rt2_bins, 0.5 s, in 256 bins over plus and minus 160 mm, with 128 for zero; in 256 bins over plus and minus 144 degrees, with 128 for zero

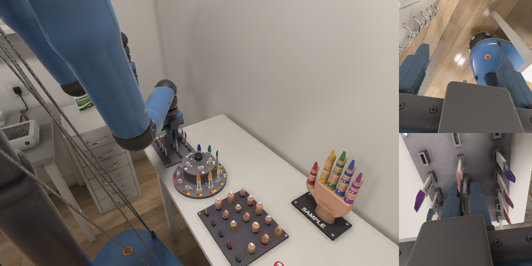R 398 50 62, 0 0 -100, -96 26 0, 15. L 444 425 173, 0 0 -100, 9 -100 0, 94. Base. Camera -40 -596 634, 55 60 -58, 71 -70 -5

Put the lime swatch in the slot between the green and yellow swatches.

0 128 128 139 128 128 128 254 128 128 128 128 128 128 0 128 128 128
